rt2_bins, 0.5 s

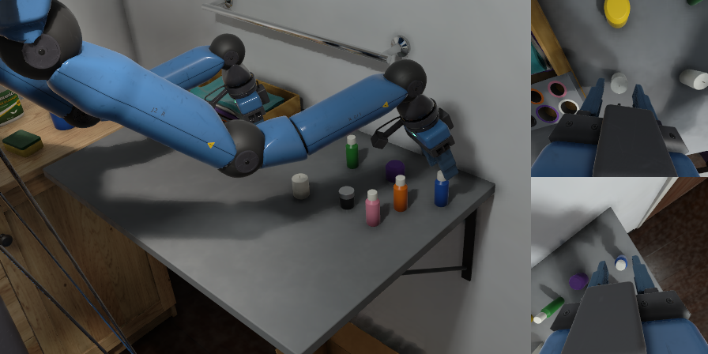R 652 -528 97, 33 -18 -93, -48 -88 0, 45. L 579 -110 75, 18 -11 -98, -54 -84 0, 52. Base. Camera -323 -1035 846, 57 59 -57, 65 -75 -12

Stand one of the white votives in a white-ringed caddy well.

0 128 128 128 128 128 128 133 128 127 115 128 128 128 113 128 128 128
